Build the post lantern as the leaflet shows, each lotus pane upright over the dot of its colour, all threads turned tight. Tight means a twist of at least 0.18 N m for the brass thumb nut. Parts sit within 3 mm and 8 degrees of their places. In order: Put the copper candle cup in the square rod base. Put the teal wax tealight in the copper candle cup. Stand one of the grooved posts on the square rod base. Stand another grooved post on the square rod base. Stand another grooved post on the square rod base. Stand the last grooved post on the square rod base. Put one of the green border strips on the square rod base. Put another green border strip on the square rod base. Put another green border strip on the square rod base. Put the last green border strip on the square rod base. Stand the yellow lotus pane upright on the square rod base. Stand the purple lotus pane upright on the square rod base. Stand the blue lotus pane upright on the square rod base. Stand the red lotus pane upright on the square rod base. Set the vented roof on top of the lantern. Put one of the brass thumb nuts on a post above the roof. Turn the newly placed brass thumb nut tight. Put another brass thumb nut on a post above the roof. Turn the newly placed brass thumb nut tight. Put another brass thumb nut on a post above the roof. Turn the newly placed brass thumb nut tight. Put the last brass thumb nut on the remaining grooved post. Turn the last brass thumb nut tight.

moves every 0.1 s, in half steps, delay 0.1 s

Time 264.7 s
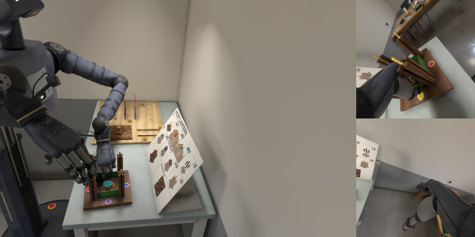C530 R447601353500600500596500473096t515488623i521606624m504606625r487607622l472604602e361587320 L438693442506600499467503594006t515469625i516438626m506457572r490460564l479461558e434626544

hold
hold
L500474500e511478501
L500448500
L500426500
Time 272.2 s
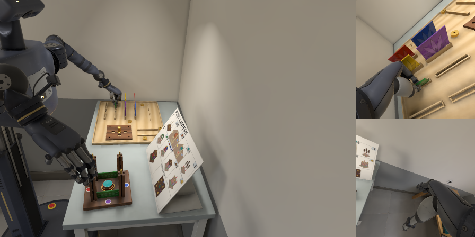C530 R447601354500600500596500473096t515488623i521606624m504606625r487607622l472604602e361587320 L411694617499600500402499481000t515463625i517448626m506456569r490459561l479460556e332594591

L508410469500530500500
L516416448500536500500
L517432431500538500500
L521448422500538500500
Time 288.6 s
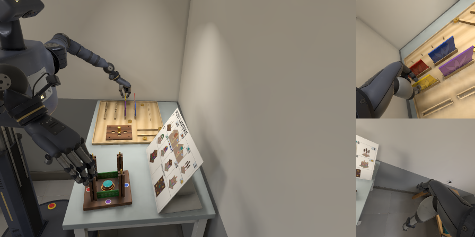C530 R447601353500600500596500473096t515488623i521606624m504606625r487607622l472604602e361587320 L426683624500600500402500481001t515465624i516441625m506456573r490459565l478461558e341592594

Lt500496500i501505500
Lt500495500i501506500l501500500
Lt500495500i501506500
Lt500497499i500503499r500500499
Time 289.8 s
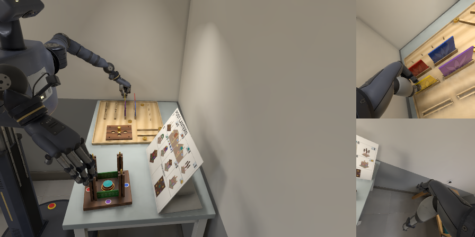C530 R447601353500600500596500473096t515488623i521606624m504606625r487607622l472604602e361587320 L426683624500600500402500481000t515463625i516448626m506456569r490459561l478460555e341592594

L500464500
L499436498500504500500
L500412492501512502500
L501400481500520500500
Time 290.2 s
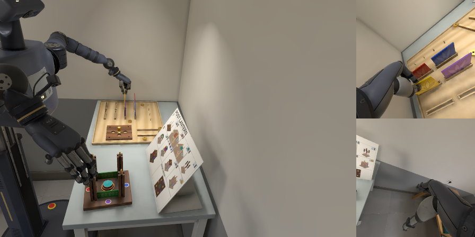C530 R447601354500600500596500473096t515488623i521606624m504606625r487607622l472604602e361587320 L426673624500600500401500483000t515463625i516448626m506456569r490459561l478460555e338590593

L506400466500526500500
L507408449498530501500e477502490
L509418432498532501500
L512430418498534501500
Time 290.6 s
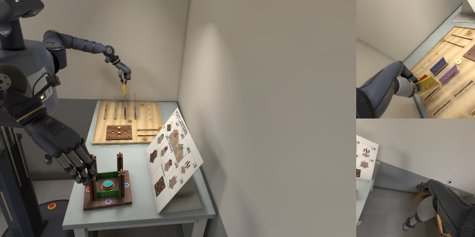C530 R447601353500600500596500473096t515488623i521606624m504606625r487607622l472604602e361587320 L427652615500600500400500503000t515463625i516448626m506456569r490459561l478460555e331588590

L511442408498534501500
L512452402500536500500
L513460398500536500500
L512468394498536501500e514506507
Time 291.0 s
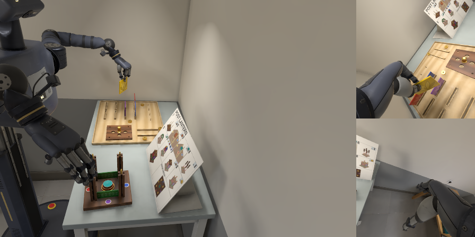C530 R447601353500600500596500473096t515488623i521606624m504606625r487607622l472604602e361587320 L429640595500600501404500529000t515463625i516448626m506456569r490459561l478460555e329588589

L512474394498536501500
L512478394498538501500
L512482394498538501500
L511484392498536501500
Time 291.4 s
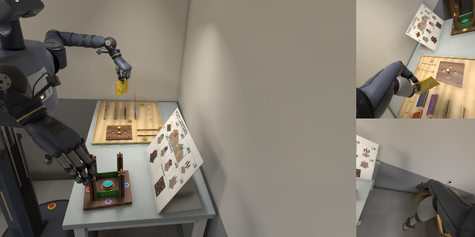C530 R447601353500600500596500473096t515488623i521606624m504606625r487607622l472604602e361587320 L432635572500600501416499554000t515463625i516448626m506456569r490459561l478460555e333588591

L511486392498536501500
L511488392498536501500
L511488392498536501500
L509490392498534501500
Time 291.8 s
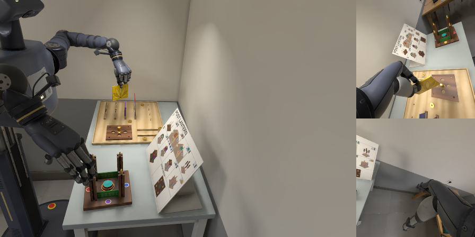C530 R447601353500600500596500473096t515488623i521606624m504606625r487607622l472604602e361587320 L434632551500600500431500573000t515463625i516448626m506456569r490459561l478460555e345588595

L509492392499534498500
L509492392499532498500
L509490390498532501500
L509492390498530501500
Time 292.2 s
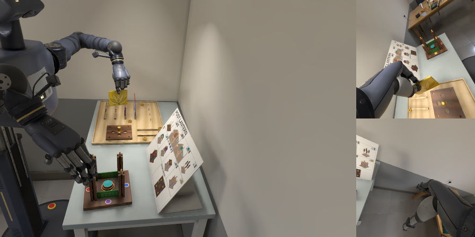C530 R447601353500600500596500473096t515488623i521606624m504606625r487607622l472604602e361587320 L436630524500600500454500589000t515463625i516448626m506456569r490459561l478460555e365588598

Re500502500 L509492392500528500500e621498481
L509494390500522500500e621490471
L509494390498512499500
L507496391
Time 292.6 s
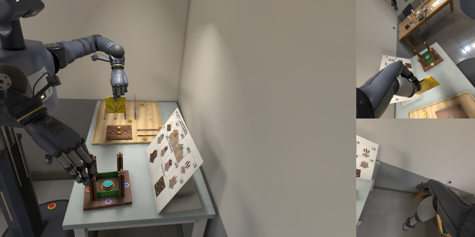C530 R447601353500600500596500473096t515488623i521606624m504606625r487607622l472604602e361587320 L439628501499600500472499596000t515463625i516448626m506456569r490459561l478460555e392588594

L505496391
L505498391500500500500
L507502391
L507506393e592492410
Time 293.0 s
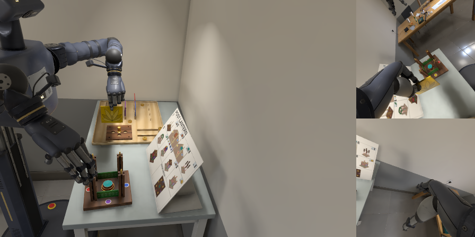C530 R447601353500600500596500473096t515488623i521606624m504606625r487607622l472604602e361587320 L440628480499600500473500596000t515463625i516448626m506456569r490459561l478460555e417587580

L507510393e581488407
L506520395
L505532400
L504546420
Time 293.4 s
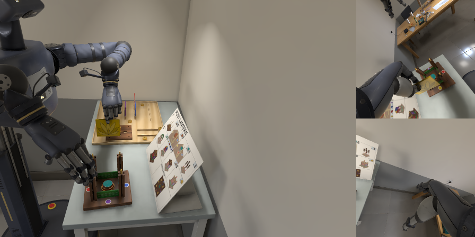C530 R447601353500600500596500473096t515488623i521606624m504606625r487607622l472604602e361587320 L441631456499600500473499596000t515463625i516448626m506456569r490459561l478460555e435585560

L503558450
L503556479
L501544496
L501526502
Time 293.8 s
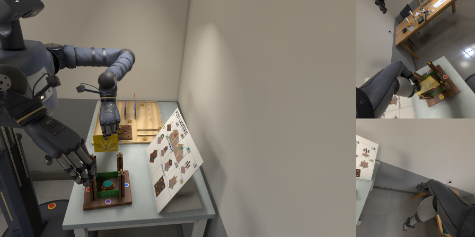C530 R447601353500600500596500473096t515488623i521606624m504606625r487607622l472604602e361587320 L442643443499600500473500596000t515463625i516448626m506456569r490459561l478460555e442592547

hold
L500502500
hold
hold
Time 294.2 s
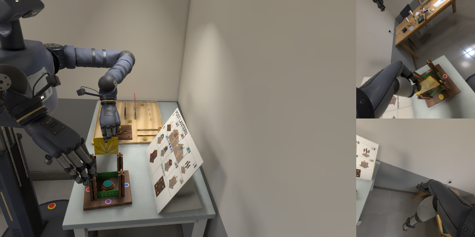C530 R447601353500600500596500473096t515488623i521606624m504606625r487607622l472604602e361587320 L442645443499600500473500596000t515463625i516448626m506456569r490459561l478460555e442594547

hold
L497502503498496494500
L494504502495494489500
L494506502495494489500
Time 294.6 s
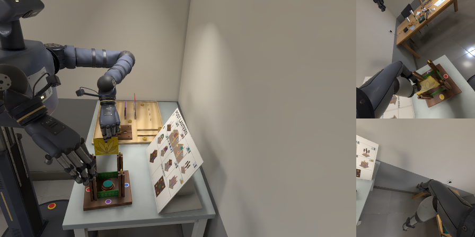C530 R447601353500600500596500473096t515488623i521606624m504606625r487607622l472604602e361587320 L442646444502600499471502596000t515463625i516448626m506456569r490459561l478460555e442594547

L496506501496496493500
L496506499
L496508499
L494506500
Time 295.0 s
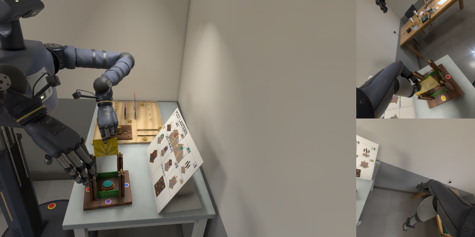C530 R447601353500600500596500473096t515488623i521606624m504606625r487607622l472604602e361587320 L441647443507600497469505595000t515463625i516448626m506456569r490459561l478460555e441597548

L494506500501500502500
L500506500499500504500e499500504
L506508500496500507500e496500509
L509510502498500509500
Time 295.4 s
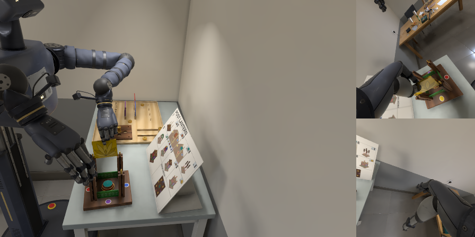C530 R447601353500600500596500473096t515488623i521606624m504606625r487607622l472604602e361587320 L440649443504600496469505595000t515463625i516448626m506456569r490459561l478460555e441598548

L509510504500500506500
hold
hold
hold
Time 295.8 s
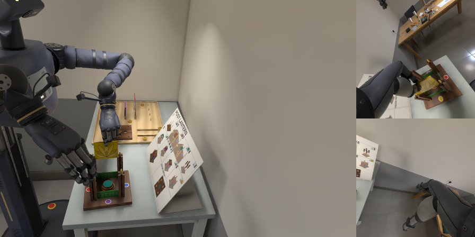C530 R447601353500600500596500473096t515488623i521606624m504606625r487607622l472604602e361587320 L442650444501600495469505595000t515463625i516448626m506456569r490459561l478460555e441598549

L498522501501500502500
L500544500502500501500
L500558500
L500560500
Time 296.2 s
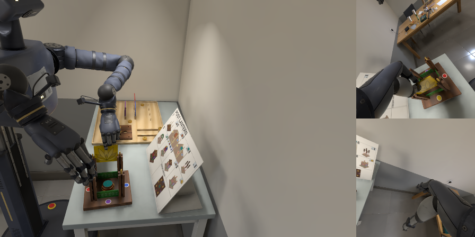C530 R447601353500600500596500473096t515488623i521606624m504606625r487607622l472604602e361587320 L442656444500600496469504595000t515463625i516448626m506456569r490459561l478460555e440601549

L498556501
L498550501
L498536501
L500524500t501495499
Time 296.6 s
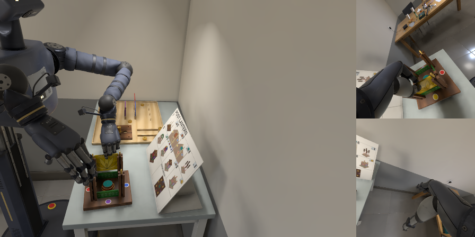C530 R447601353500600500596500473096t515488623i521606624m504606625r487607622l472604602e361587320 L441668444500600496469504595000t515463625i516448626m506456569r490459561l478460555e439609548

L500512500t501498499
Lt500501500i500499500
Lt500502500i500497501
Lt500503500i499496501
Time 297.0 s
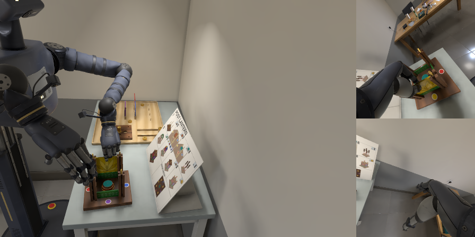C530 R447601353500600500596500473096t515488623i521606624m504606625r487607622l472604602e361587320 L442670443500600496469504595000t515464625i517448626m506456569r490459561l478460555e438611548

Lt500504500i499494501
Lt500507500i498490500m500500502r500500502l500500502
Lt500503500m500500504r500501503
Li499494499m500500504
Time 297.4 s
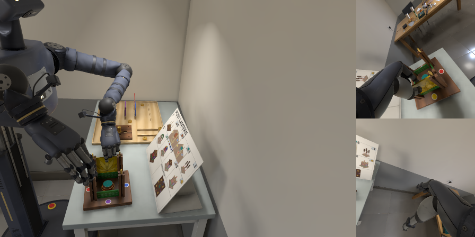C530 R447601353500600500596500473096t515488623i521606624m504606625r487607622l472604602e361587320 L441670444500600496469504595004t515468625i516443627m506456569r490459561l478460555e438611548

Lt500499499r500501503l500500502
Lm500500502r500500502
Lr500500502
hold
Ll501501501
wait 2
L500478500e506480500
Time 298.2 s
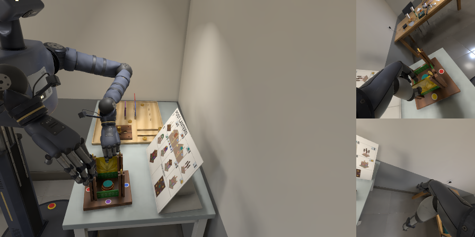C530 R447601353500600500596500473096t515488623i521606624m504606625r487607622l472604602e361587320 L442670444500600496469504595007t515469624i515438626m506456574r490460566l479461559e438611548

L500454500t500502500i500498499
L500442500
L499444504i500498500
L498454525500508500500
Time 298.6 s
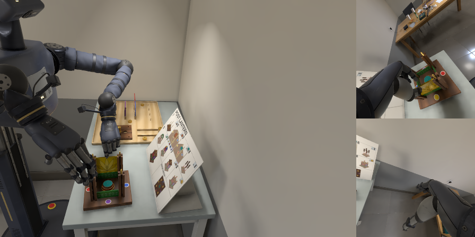C530 R447601353500600500596500473096t515488623i521606624m504606625r487607622l472604602e361587320 L442662444500600496469504595009t515470624i515437625m506456574r490460566l479461559e440606548

L498470554501514502500
L494482582501522502500
L493490599500528500500
L492494605500530500500
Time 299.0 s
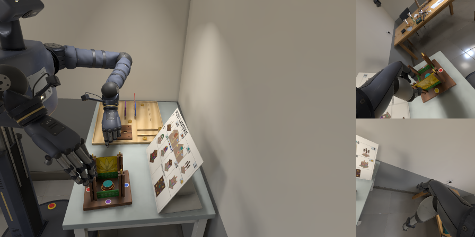C530 R447601353500600500596500473096t515488623i521606624m504606625r487607622l472604602e361587320 L441655454500600497478503598010t515471624i515436626m506456574r490460566l479461559e435598559

L493498607500530500500e428478583
L494502605502532501500
L494504605502534501500
L495506607501536502500
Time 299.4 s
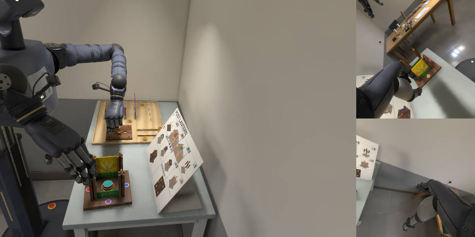C530 R447601353500600500596500473096t515488623i521606624m504606625r487607622l472604602e361587320 L439654477499600497501503600010t515471624i515436626m506456574r490460566l479461559e420594577

L493508609500536500500
L493506607502538499500
L493506607502538501500
L494508605502538501500e455490524
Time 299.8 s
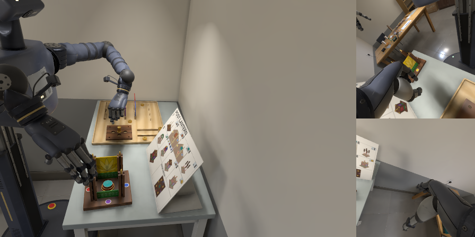C530 R447601353500600500596500473096t515488623i521606624m504606625r487607622l472604602e361587320 L438655500499600497527503596010t515471624i515436626m506456574r490460566l479461559e405595588

L494508605502538501500
L495508607502538501500
L493508607502536501500
L493508607502536499500
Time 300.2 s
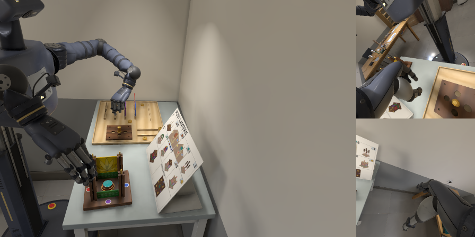C530 R447601353500600500596500473096t515488623i521606624m504606625r487607622l472604602e361587320 L436657523499600497553503585010t515471624i515436626m506456574r490460566l479461559e395593593

L493510607504538499500
L493510607504538501500
L493512607502536501500
L493514607502536499500
